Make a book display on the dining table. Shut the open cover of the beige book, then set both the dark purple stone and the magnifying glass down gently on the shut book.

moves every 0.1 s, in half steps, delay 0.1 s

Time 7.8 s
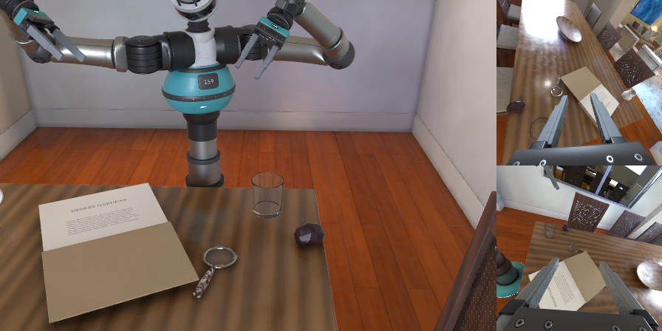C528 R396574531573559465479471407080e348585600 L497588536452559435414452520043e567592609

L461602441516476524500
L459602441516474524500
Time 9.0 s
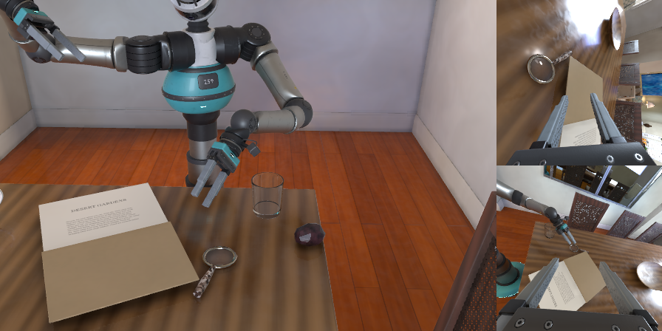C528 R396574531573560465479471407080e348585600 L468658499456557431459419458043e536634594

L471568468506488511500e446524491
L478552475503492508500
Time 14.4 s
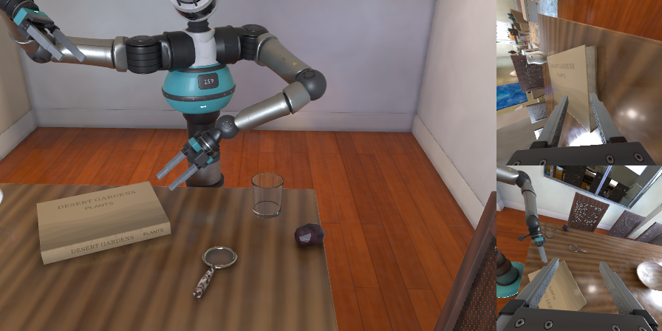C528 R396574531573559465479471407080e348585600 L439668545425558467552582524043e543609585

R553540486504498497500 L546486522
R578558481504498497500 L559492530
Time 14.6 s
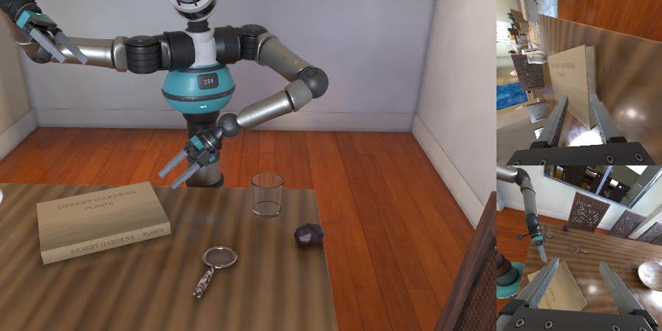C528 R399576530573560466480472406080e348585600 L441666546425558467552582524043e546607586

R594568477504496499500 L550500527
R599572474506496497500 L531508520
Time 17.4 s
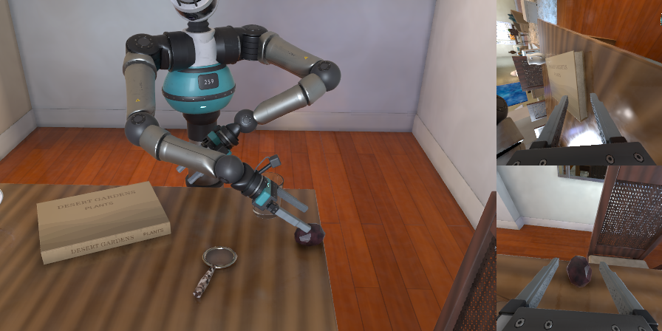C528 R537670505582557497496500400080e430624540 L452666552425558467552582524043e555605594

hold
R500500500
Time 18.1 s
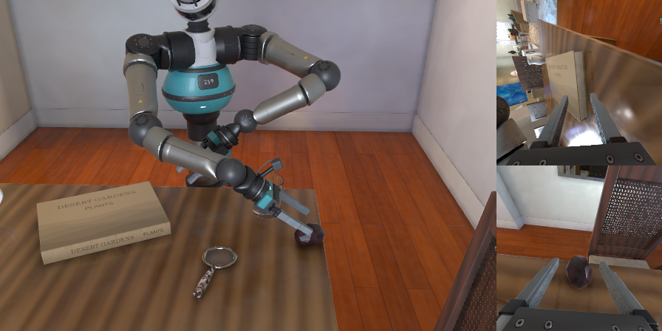C528 R538672504582557497496500400080e431625540 L452666552425558467553582524043e555605594

R522546497
R520544499
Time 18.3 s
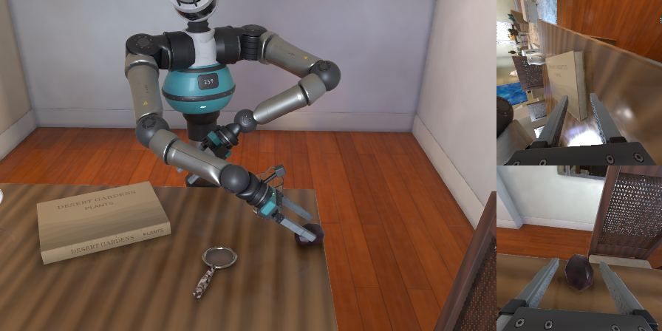C528 R540677504582557497496500400080e435627542 L452666552425558467553582524043e555605594

R516532498
R510520499
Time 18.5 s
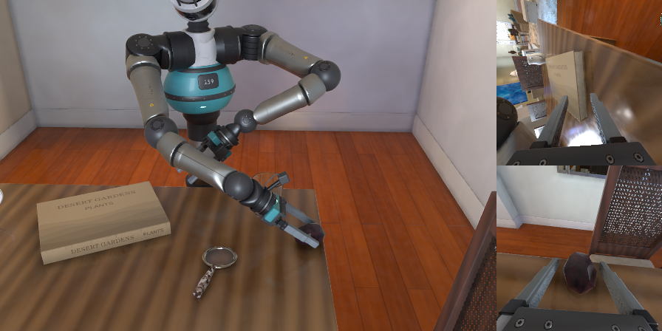C528 R542682504582557497496500400080e441628545 L452666552425558467553582524043e555605594

R504510499
hold
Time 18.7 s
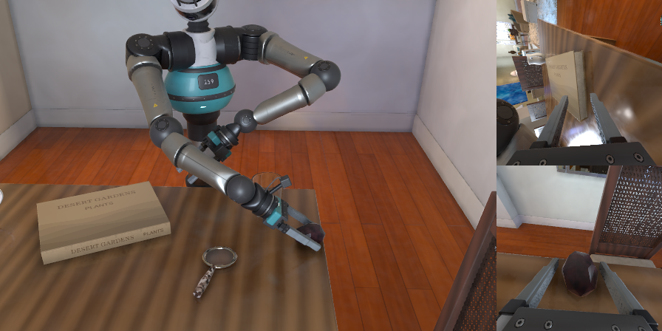C528 R543683504582557497496500400080e444629546 L452666552425558467553582524043e555605594

hold
R500500500500500500460
R500500500500500500460
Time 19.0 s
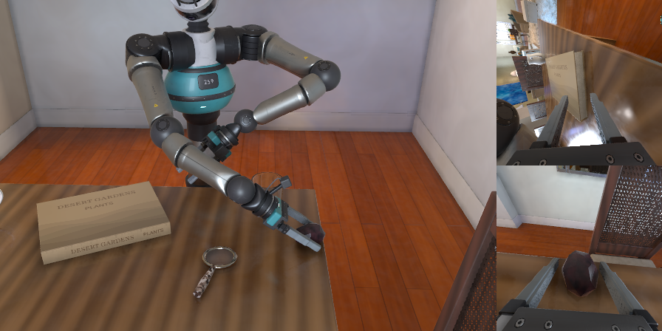C528 R543684504582557497496500400080e444629546 L452666552425558467552582524043e555605594

R500500500500500500460
R500500500500500500460
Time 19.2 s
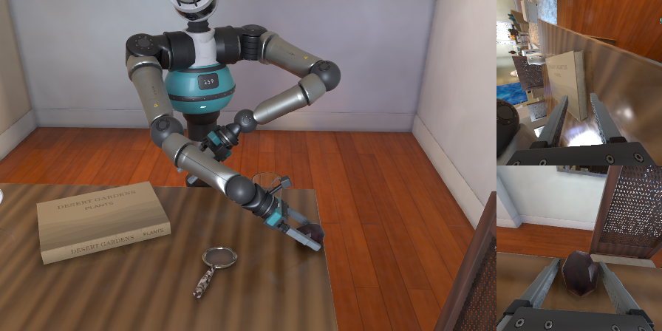C528 R543684504582557497496500400069e444629546 L452666552425558467552582524043e555605594

R500500500500500500490
R500500500500500500490
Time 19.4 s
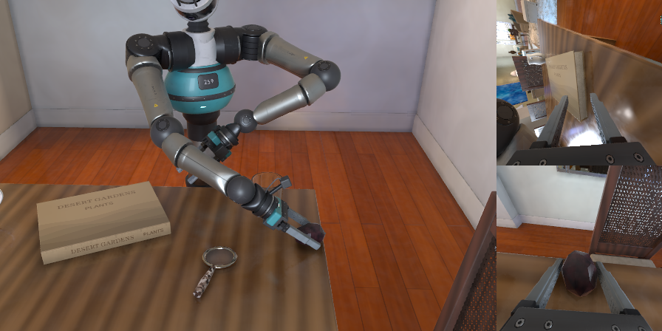C528 R543684504582557497496500400064e444629546 L452666552425558467552582524043e555605594

R500500500500500500490
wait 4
R494498499
R486492500
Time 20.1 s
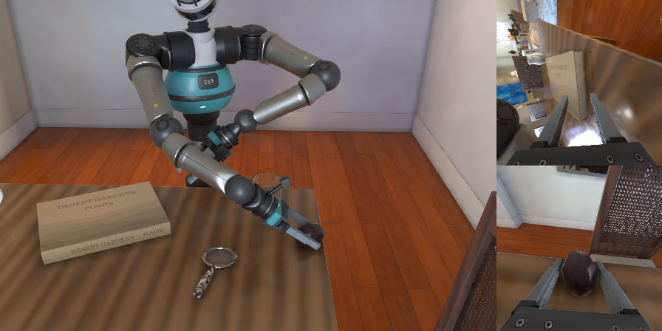C528 R543684504582557497496500400063e444629546 L452666552425558467552582524043e555605594

R472484502500502500500
R458476504500504500500
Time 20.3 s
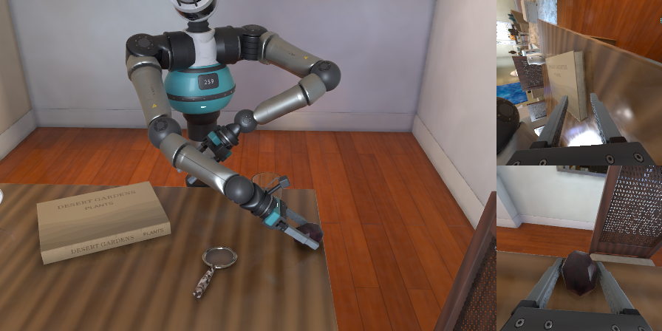C528 R542683504582557497496500400063e442629545 L452666552425558467552582524043e555605594

R440470504500506500500
R426466506500508502500
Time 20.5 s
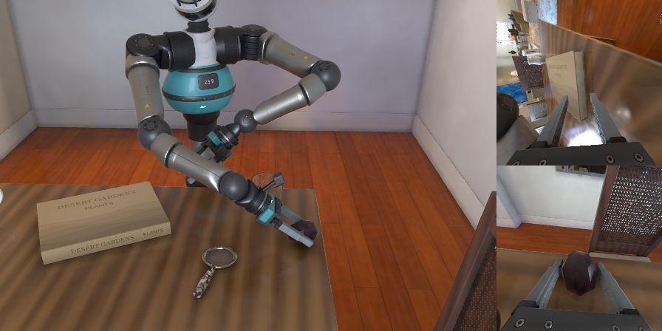C528 R537681504582557495494500400063e434629543 L452666552425558467552582524043e555605594

R408466507502512502500
R394466509502514500500
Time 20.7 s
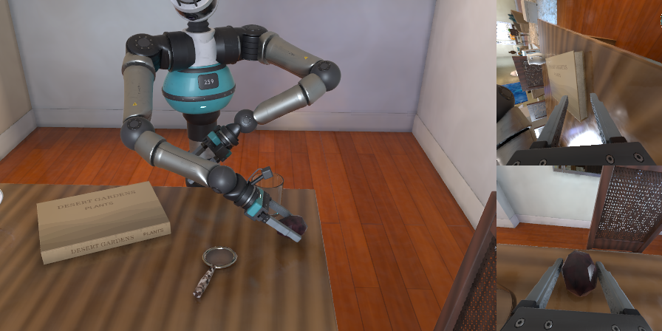C528 R529677505581558492491500400063e423626540 L452666552425558467552582524043e555605594

R384468508502516500500
R378472509502516502500
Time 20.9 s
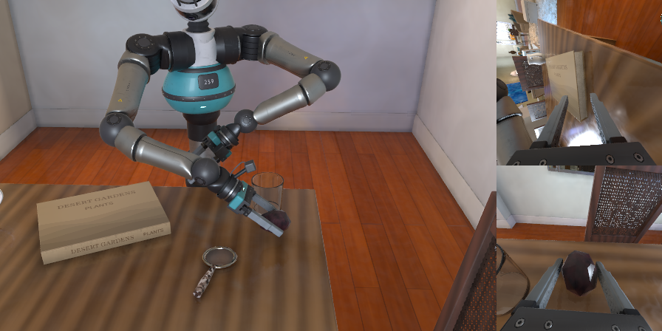C528 R517674505580558488485500401063e409623539 L452666552425557467552582524043e555605594

R376476510502516502500
R378480507500516500500
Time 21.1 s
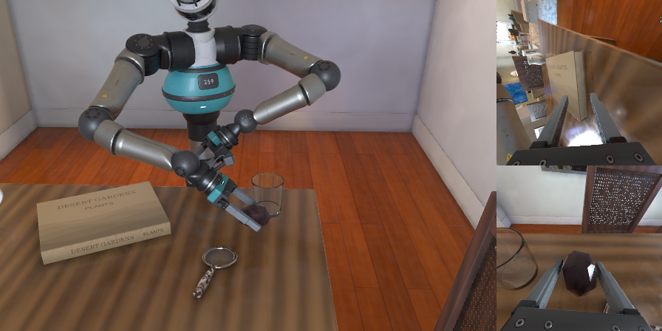C528 R504671506579559483479500402063e396620542 L452666552425557467552582524043e555605594

R376484506500518500500
R373486504502518500500
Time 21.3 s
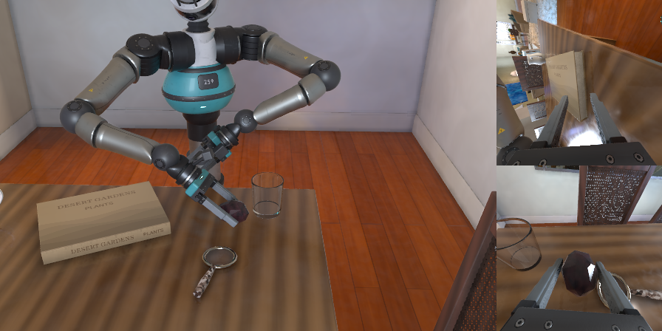C528 R490668507577559478473500404063e384616546 L452666552425558467552582524043e555605594

R375488504500516500500
R376492506500516500500
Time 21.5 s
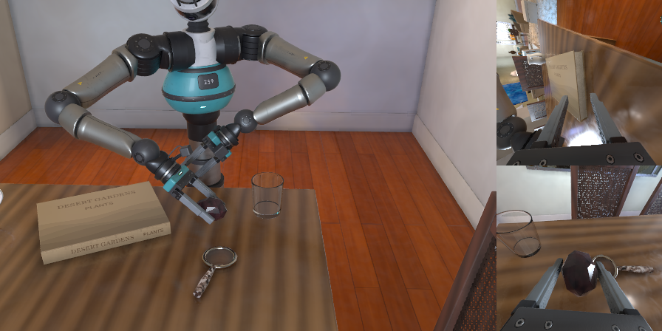C528 R476667507576560473466500406063e373611552 L452666552425558467552582524043e555605594

R378494505500518500500
R381496505500516500500
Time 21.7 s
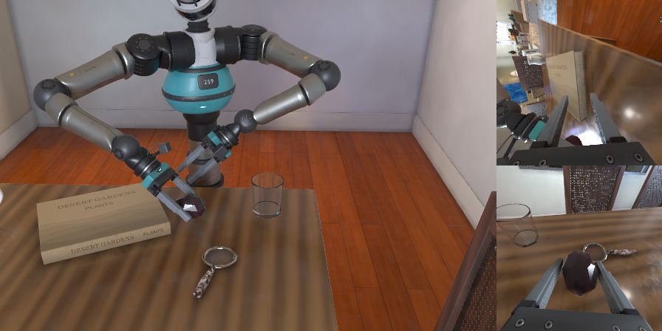C528 R462666508574559468460500408063e364605559 L452666552425558467552582524043e555605594

R404498504500512500500
R430500502500510498500
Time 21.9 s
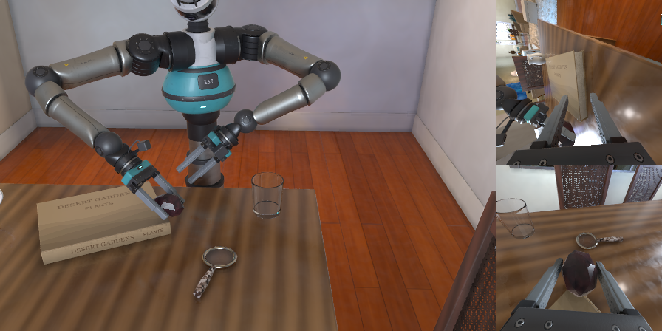C528 R449665508572560464455500411063e358598566 L452666552425558467552582524043e555605594

R441502500500508500500
R441500500500508500500
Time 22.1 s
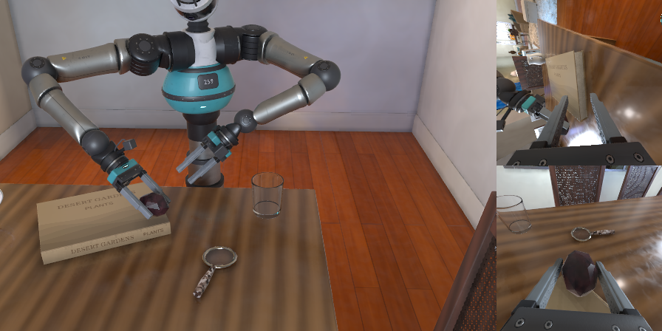C528 R441665509570559461451500413063e356594570 L452666552425558467552582524043e555605594

R430502502500508498500
R414504504500510498500
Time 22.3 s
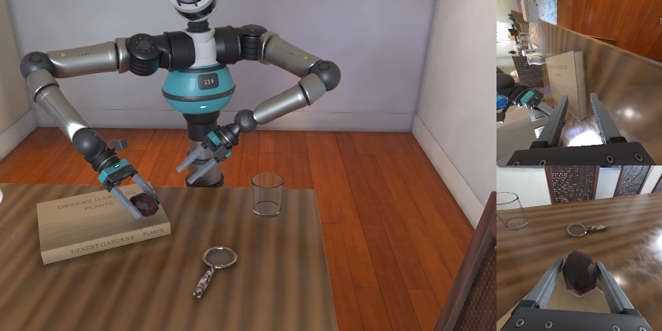C528 R435666509569560458448500414063e354592573 L452666552425558467552582524043e555605594

R404504506498512498500
R394510509498514498500
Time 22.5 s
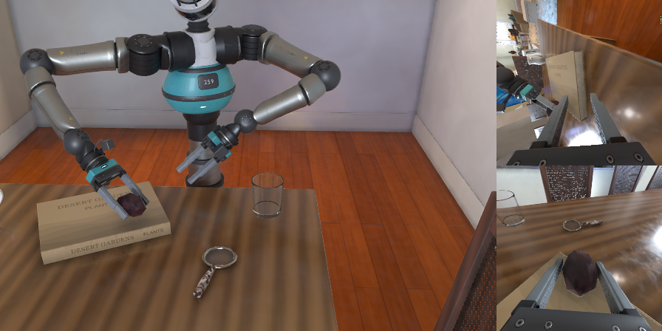C528 R425666509568559456445500417063e352592579 L452666552425558467552582524043e555605594

R392512507500514498500
R404516508500512498500
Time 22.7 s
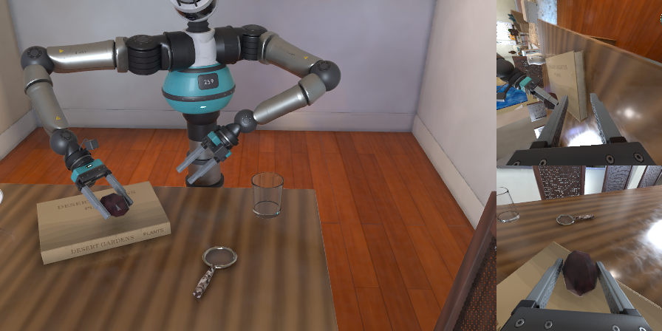C528 R414667510565558451441500420063e349592587 L452666552425558467552582524043e555605594

R422516507500508500500
R438516507500506500500
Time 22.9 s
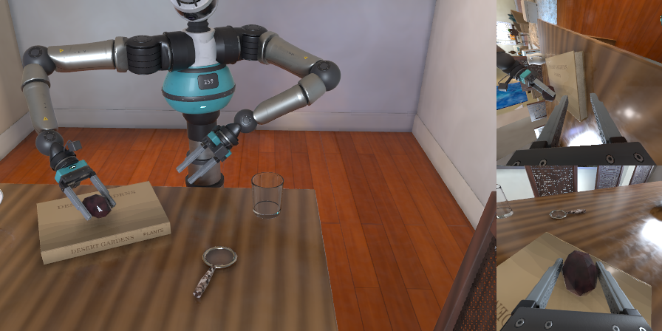C528 R403668510564557448437500423063e348594593 L452666552425558467553582524043e555605594

R450516505
R468510504
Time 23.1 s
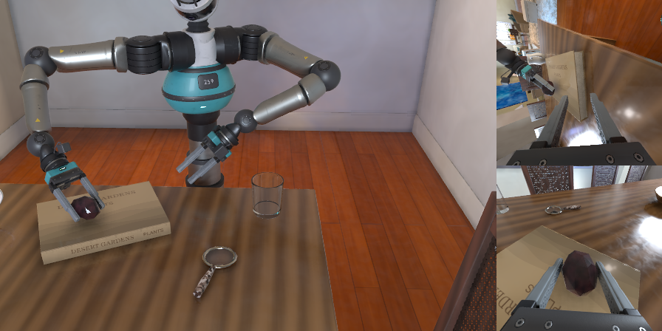C528 R396670511562557447435500424063e348595596 L452666552425558467553582524043e555605594

R482506503
R492502501500502502500
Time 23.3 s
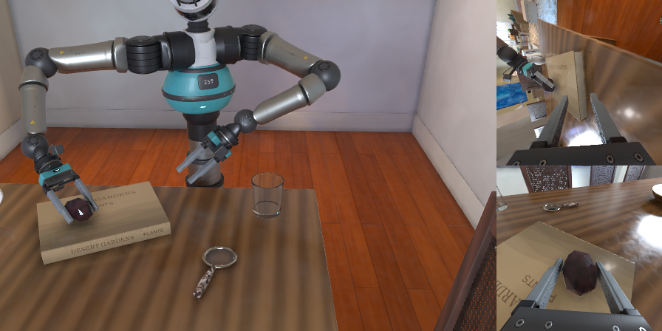C528 R392672512562557447435500424063e348596596 L452666552425558467553582524043e555605594

hold
R500500500500500500500
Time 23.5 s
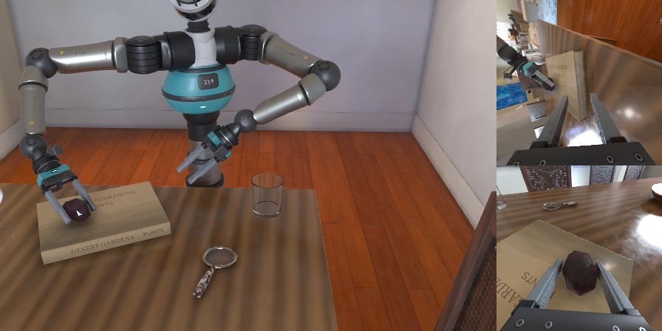C528 R391672512562557446434500425063e348596597 L452666552425558467553582524043e555605594

hold
hold
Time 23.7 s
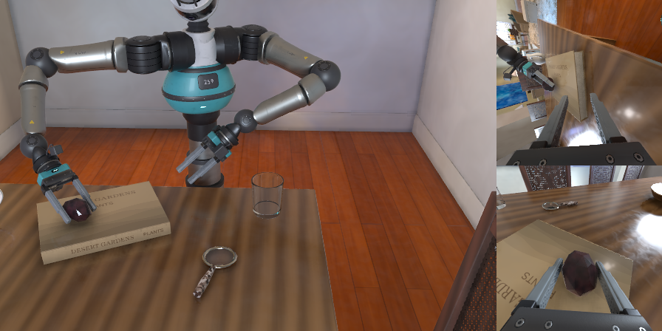C528 R391672512562558446434500425063e348596597 L452666552425558467552582524043e555605594

hold
R500504500
R500508500
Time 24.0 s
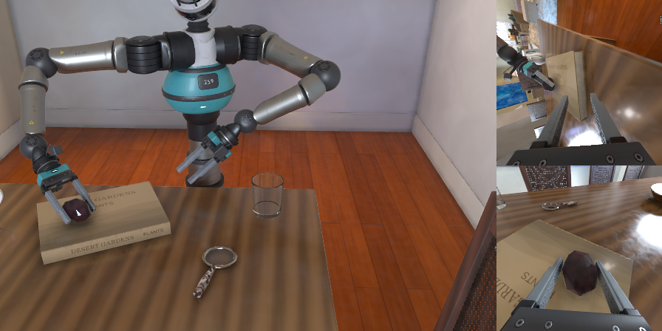C528 R391672512562557446434500425063e348596597 L452666552425558467552582524043e555605594

R500510500
R500510500
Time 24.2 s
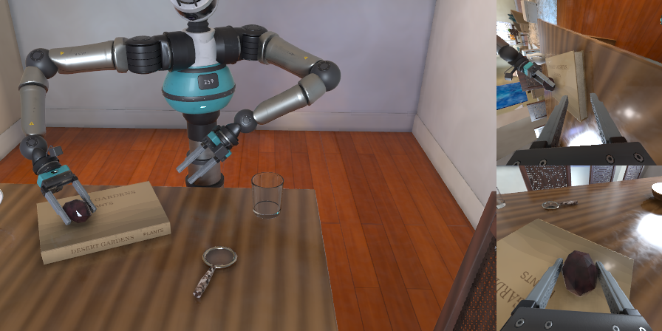C528 R391673512562557446434500425063e348596596 L452666552425558467553582524043e555605594

R500510500
R500500500
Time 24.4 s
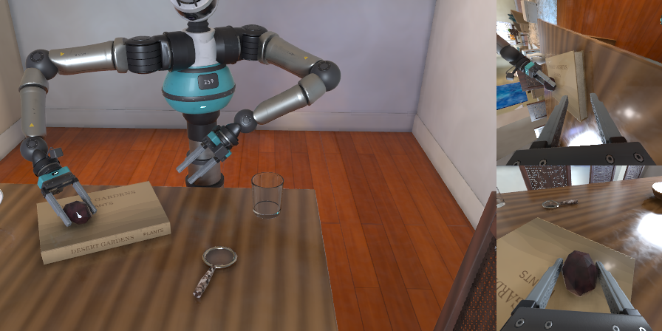C528 R391674511562557446434500425063e348597596 L452666552425558467552582524043e555605594

hold
hold
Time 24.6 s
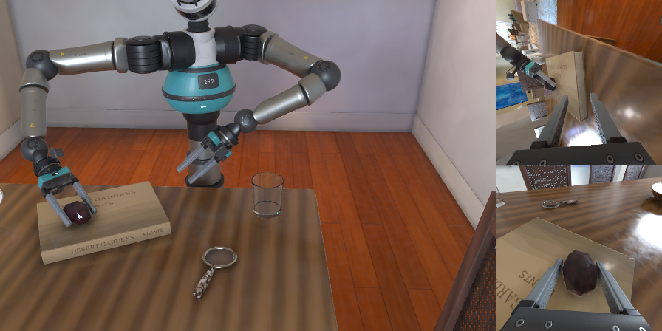C528 R391674511562557446434500425063e348597596 L452666552425558467552582524043e555605594

hold
hold
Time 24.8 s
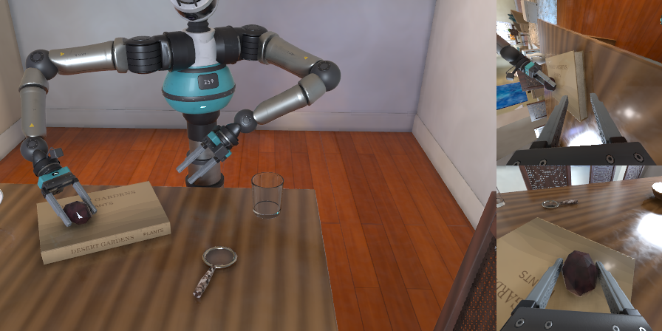C528 R391674511562557446434500425063e348597596 L452666552425558467552582524043e555605594

hold
R500500500500500500516
hold
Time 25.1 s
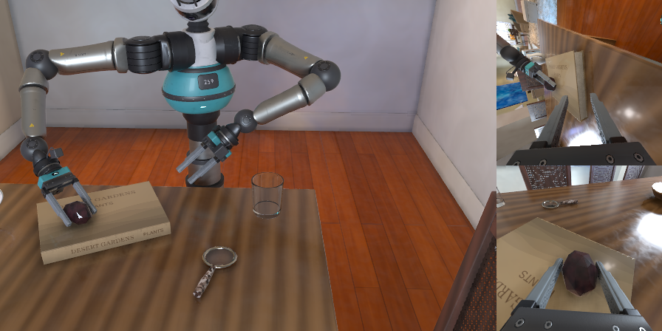C528 R391674511562557446434500425064e348597596 L452666552425558467552582524043e555605594

hold
hold
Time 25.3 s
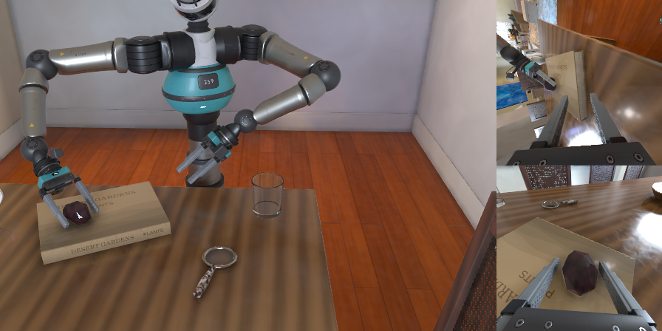C528 R391674512562557446434500425079e348597596 L452666552425558467552582524043e555605594

hold
R500498500
R498494500
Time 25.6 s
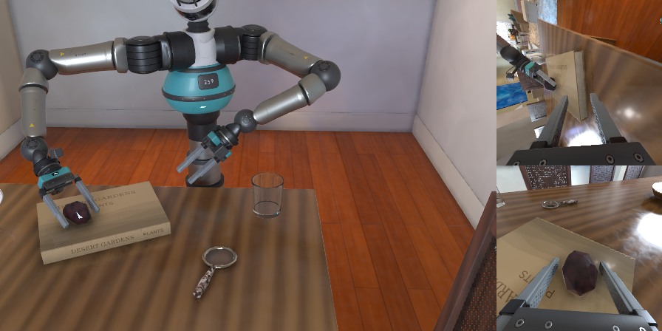C528 R391674511562557446434500425079e348597596 L452666552425558467552582524043e555605594

R496482503
R493468507
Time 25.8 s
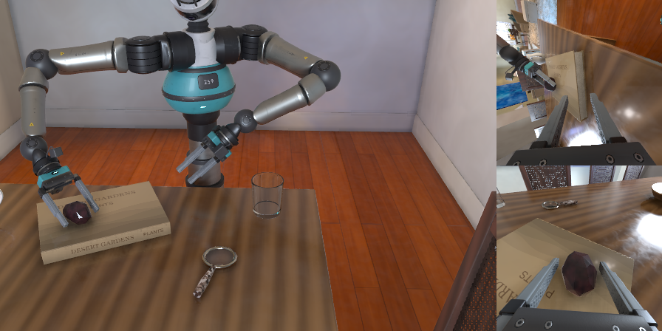C528 R391673511562557446434500425079e348597596 L452666552425558467552582524043e555605594

R489452510500502500500
R489440510500504500500
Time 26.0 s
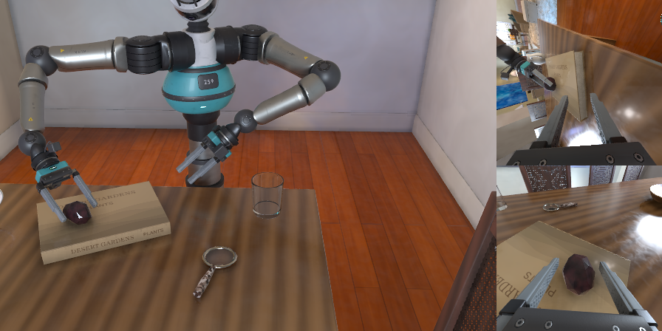C528 R390669512562557446434500425079e348595598 L452666552425558467552582524043e555605594

R509444493500510498500
R538456466500520498500
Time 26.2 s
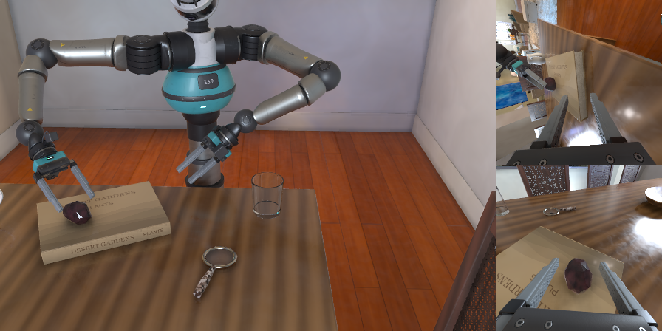C528 R389662513560558445432500426079e347590601 L452666552425558467552582524043e555605594

R565476442502528498500
R583494428502534498500
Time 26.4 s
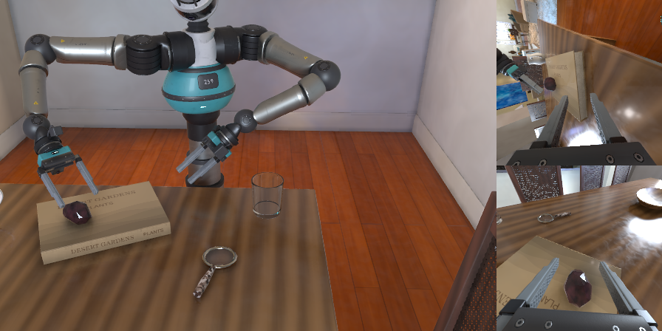C528 R394658508555557440426501433079e347587601 L452666552425558467553582524043e555605594

R590506425499536496500
R591514429499536496500
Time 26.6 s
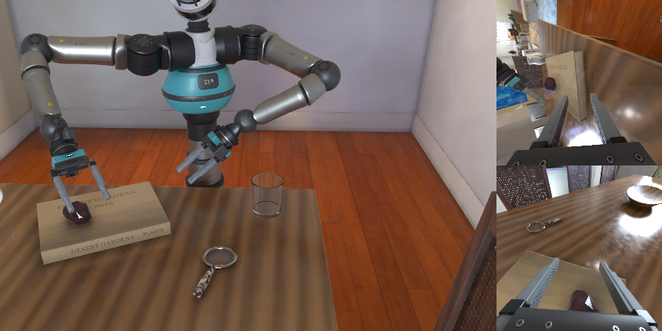C528 R404658500548557434418502443079e349585592 L452666552425558467553582524043e555605594

R593520432499536496500
R594526436502536498500
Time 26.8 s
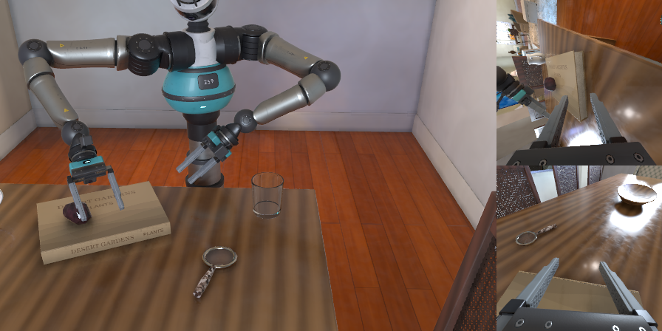C528 R414660493540557428411504454079e352586580 L452666552425558467553582524043e555605594

R594526438502538500500
R597530440502538502500e583598403
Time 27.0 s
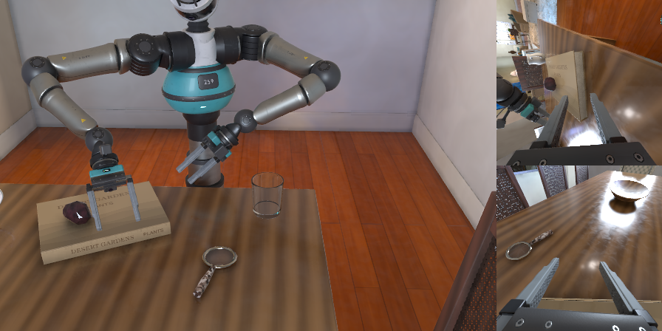C528 R425663486530557424406506467079e356595569 L452666552425558467553582524043e555605594

R599528442500536502500
R601528445498536502500
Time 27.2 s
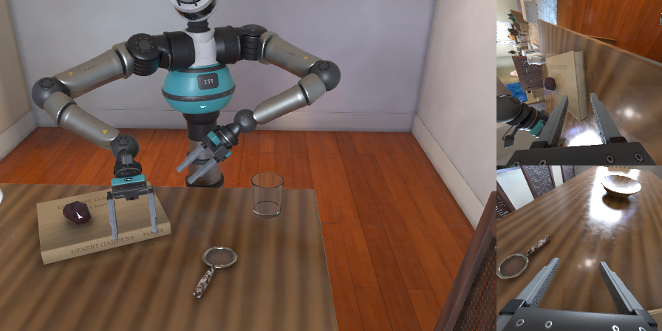C528 R436666479519558421402506481079e365606559 L452666552425558467553582524043e555605594

R600532453499536504500
R603530457499536504500
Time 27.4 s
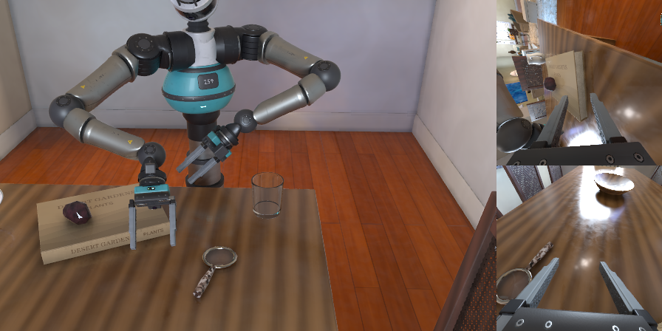C528 R447670474508558419400505494079e378615550 L452666552425558467553582524043e555605594

R598528464499534504500
R589524473497530505500
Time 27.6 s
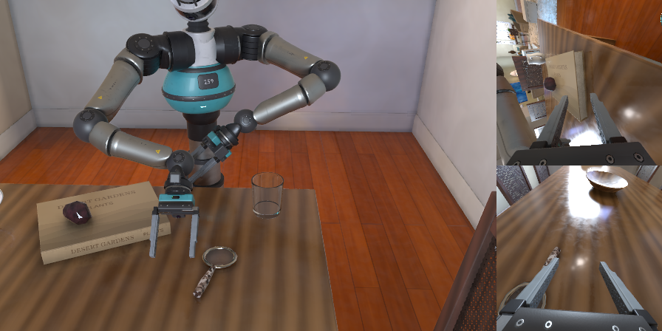C528 R458674470496559419400504507079e395623544 L452666552425558467553582524043e555605594

R572520482497524505500
R553516488499518504500
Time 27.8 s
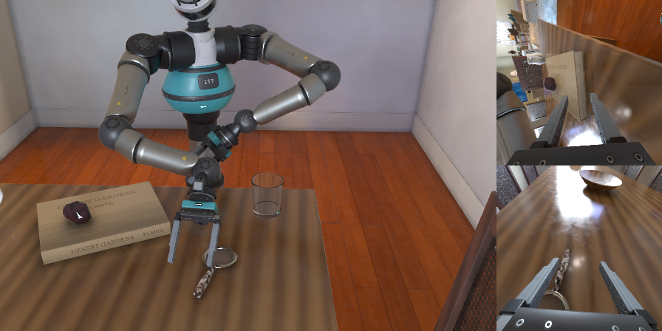C528 R467677468486558420402502518079e411627541 L452666552425558467553582524043e555605594

R535510493498512502500
R520504497498506502500
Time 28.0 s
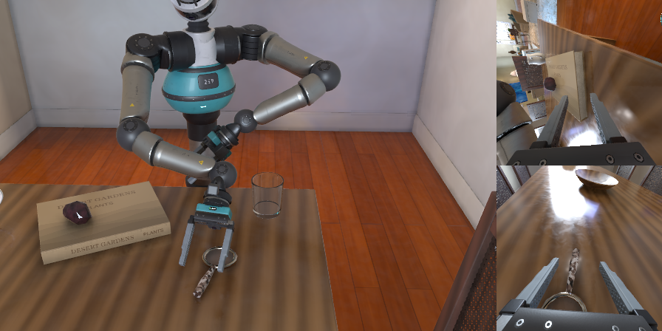C528 R473678467480558421403500524079e423628541 L452666552425558467553582524043e555605594

R508502499
hold
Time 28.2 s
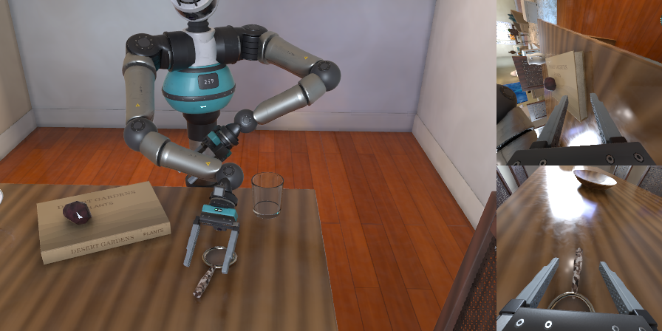C528 R474679466478558421403500526079e427629542 L452666552425558467552582524043e555605594

hold
R500500500500500500467
R500502500
